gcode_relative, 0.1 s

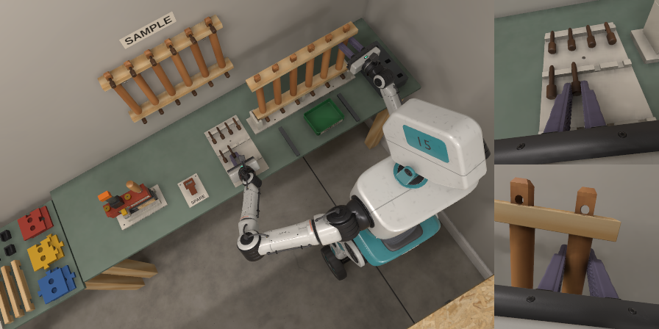R 708 -193 292, 99 13 0, 13 -99 0, 31. L 578 414 24, 77 1 -64, 1 -100 0, 16. Base. Camera -54 480 1631, 33 -6 -94, -48 -87 -12

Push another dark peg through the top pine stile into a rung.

T1 G91 G1 X0.0 Y0.0 Z0.0 A0.0 B0.0 C0.0 S21.2
T2 G91 G1 X0.0 Y0.0 Z0.5 A0.0 B0.0 C0.0 S0.3
